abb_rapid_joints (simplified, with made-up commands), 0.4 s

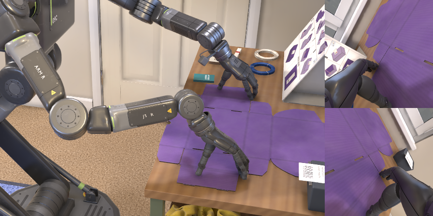R joints 44 25 -38 74 25 -65 7, 629 -239 775, 1 -23 -97, 96 28 -5, 96, tips 15 -12 123, 21 107 124, 5 107 125, -13 107 122, -28 104 102. L joints 52 32 -56 76 32 -60 20, 625 234 775, 2 23 -97, -96 27 5, 96, tips 15 12 123, 21 -107 124, 4 -107 125, -13 -107 122, -28 -104 102. Torso joints 290. Base. Camera 705 -1428 1662, -17 85 -50, 98 21 2
T_ROB_R: MoveAbsJ [44.4,25.4,-38.2,74.1,24.9,-64.6,6.6], v10, fine, tool0;
T_ROB_R: g_MoveTo 96.0;
T_ROB_R: Set_thumb [15.0,-12.1,123.0];
T_ROB_R: Set_index [20.9,106.5,123.9];
T_ROB_R: Set_middle [4.7,107.5,125.0];
T_ROB_R: Set_ring [-12.5,106.7,121.6];
T_ROB_R: Set_little [-28.1,104.4,102.2];
T_ROB_L: MoveAbsJ [52.2,32.2,-56.5,75.7,31.6,-60.3,19.9], v10, fine, tool0;
T_ROB_L: g_MoveTo 96.0;
T_ROB_L: Set_thumb [15.1,12.1,123.1];
T_ROB_L: Set_index [20.8,-106.6,123.9];
T_ROB_L: Set_middle [4.1,-107.5,125.2];
T_ROB_L: Set_ring [-12.5,-106.9,121.5];
T_ROB_L: Set_little [-28.1,-104.4,102.2];
Set_torso [289.8];
Set_base [0.0,0.0,0.0];

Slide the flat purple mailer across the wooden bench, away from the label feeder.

T_ROB_R: MoveAbsJ [37.3,30.4,-37.1,87.2,24.2,-69.4,10.8], v150, fine, tool0;
T_ROB_R: Set_thumb [14.9,-12.0,123.1];
T_ROB_R: Set_index [21.7,104.6,124.8];
T_ROB_R: Set_middle [4.8,103.1,126.1];
T_ROB_R: Set_ring [-12.6,106.7,121.6];
T_ROB_L: MoveAbsJ [46.8,37.1,-56.1,88.6,28.9,-65.2,25.7], v150, fine, tool0;
T_ROB_L: Set_thumb [15.1,12.0,123.1];
T_ROB_L: Set_index [21.9,-103.5,124.9];
T_ROB_L: Set_middle [5.0,-103.6,125.9];
Set_base [-0.2,0.1,0.0];
